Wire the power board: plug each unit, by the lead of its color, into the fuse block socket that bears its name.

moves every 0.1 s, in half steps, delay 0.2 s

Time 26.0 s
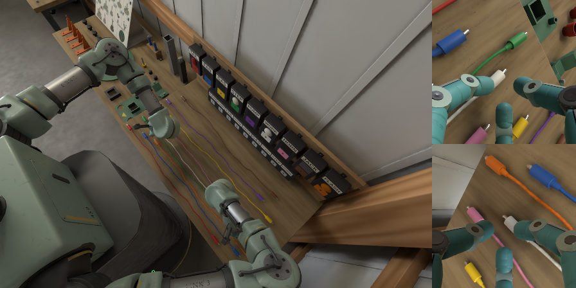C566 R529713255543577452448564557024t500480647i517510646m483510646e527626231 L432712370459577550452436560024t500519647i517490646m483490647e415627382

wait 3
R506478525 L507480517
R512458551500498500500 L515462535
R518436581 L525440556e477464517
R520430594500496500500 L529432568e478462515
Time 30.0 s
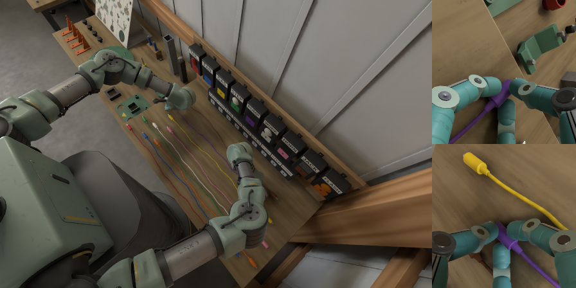C566 R547721291543576452450564557012t500486646i513504645m487504645e518639259 L443721407457576548449436557012t500515647i513496645m487496645e408641384

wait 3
R498500495 L497502497
R497486497 L499486496
R494468500 L500468494
R493454502t500501499i496500498m505500498 L503454492
R492450504t500501499i496500498m504500498 L501448492t500499500i497500499
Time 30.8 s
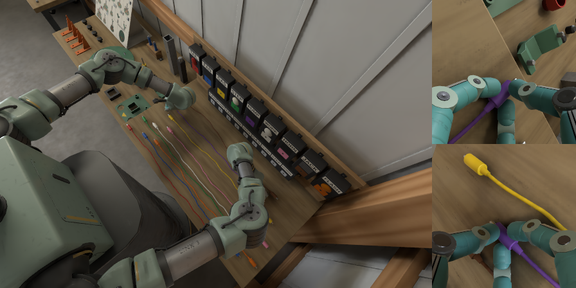C566 R547720291543576452449564557012t500488645i513505646m487506646e518638259 L443720407457577548449436557011t500512645i513494645m486494646e407640384

R494462500 L500462494
hold
hold
hold
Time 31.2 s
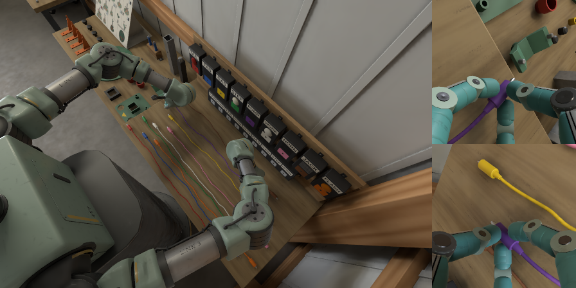C566 R546714291543577452449564558011t500488645i513506646m487506645e520633258 L444714406457577548449436557011t500511645i513494646m486494646e407635385

hold
hold
L497496497
R496494501500498500500t500501500i495499498m505499498 L499494496500502500500t500499499i496501498m504501498
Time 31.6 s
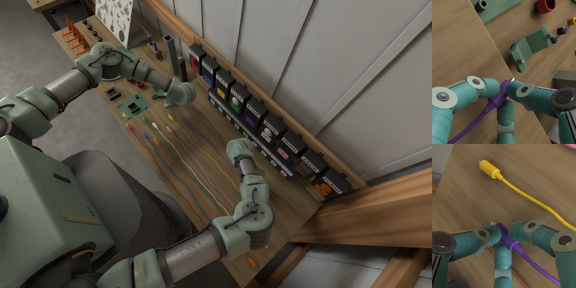C566 R546714291543577452449564557011t500488645i513506646m487506645e520633258 L444714407457577548449436557011t500511645i513494646m486494646e407635385

R488480509500490500500i494499498m506498498 L506480489500512500500i495502498m505501498
R481464519500478500500t500502500 L515464482500524500500
R473446527500466500500 L524446475503536499500
R470436532501458498500 L527436471503542499500t500499500i495501498
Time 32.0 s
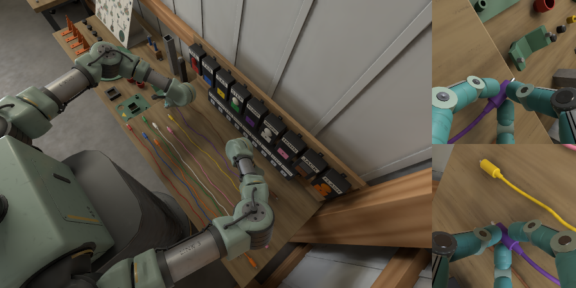C566 R545712293545577454447564555011t500489645i513506646m487506646e520632258 L445712405459577550452436560010t500511645i513494645m487494646e407633386

R466432537501456498500i494498497 L530432468503546499500
R463430538501454498500 L530432468500546500500
R465430538501454498500t500500499 L531432467502546501500
R464430536500454500500 L532432469502546501500
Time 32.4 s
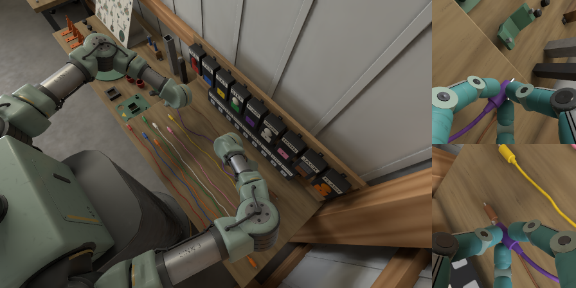C566 R540701299556576467435565540010t500490645i513505646m487506646e521624257 L451701401474576559468435569010t500510645i513494645m487494646e405627387

R466430537498456499500 L533430467502548501500
R466430535498456499500i494499498 L533430467500548500500
R466430537501454498500m506499497 L532430469500548500500
R469430540501454498500 L534430470500546500500
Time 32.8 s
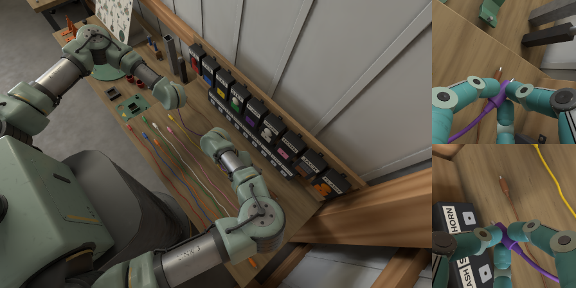C566 R534690306563576482427565521010t500489644i513505645m487505646e521617257 L457690396491576565489435575010t500510645i513494645m487494646e404620388

R471428545501454498500 L538430471503546499500m506501498
R475426553501454498500e502486494 L544428471503546499500
R478424560501454498500 L551426476503548499500e493492502
R484422569501454498500 L559422478502548501500
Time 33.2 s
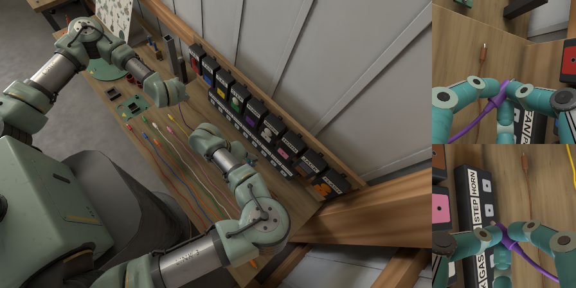C566 R530678314566575500425566501010t500489644i513505646m487505645e522611255 L464679391509575565509434575010t500510645i513494645m487494646e401616389

R488424576500454500500 L566424481500548500500i494500498
R492418582501454498500 L574418484500548500500
R496416590501454498500 L581414487501548498500m505502497
R499418593501454498500 L586416486503548499500
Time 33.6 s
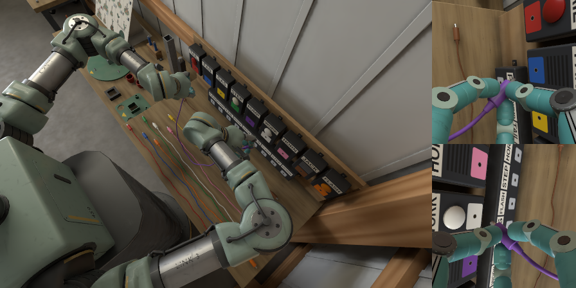C566 R527666328564575517427566481010t500489644i513505646m487505645e521610255 L476666389526575560529434569010t500510645i513494646m487494646e401614389

R504422591501456498500 L585420488503546499500
R508432584501458498500 L581428493503544499500
R519456571501464498500i493499497 L573450505503538499500i495501497m505501498
R530480559501470498500 L564476518501532498500
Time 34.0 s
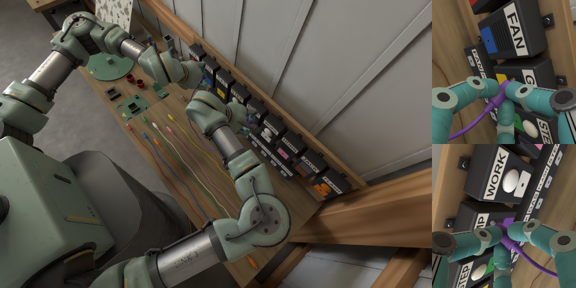C566 R528653344558575533435566464010t500489644i513505646m487505645e520609259 L491653387542575552547434558010t500510645i512493646m487495645e403612388

R537502545501476498500 L552500527500526500500
R535514534501482498500 L543514528500520500500m506501498
R523520519501488498500 L529520521503514499500
R512520508 L515520512503508499500
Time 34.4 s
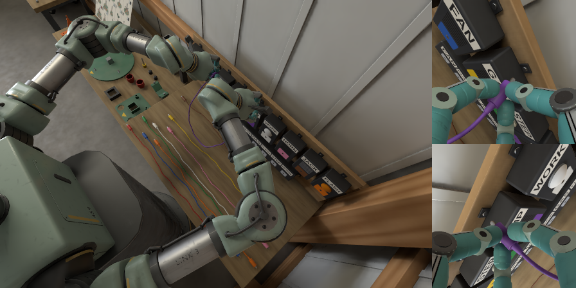C566 R533652353552575541441567454010t500489644i513505646m487505645e519613261 L501651391549575544556434550010t500510645i512493645m487494645e405615387

R504520501 L503522503
R499520497 L498520499
R499516497t500500501 L497516497
hold
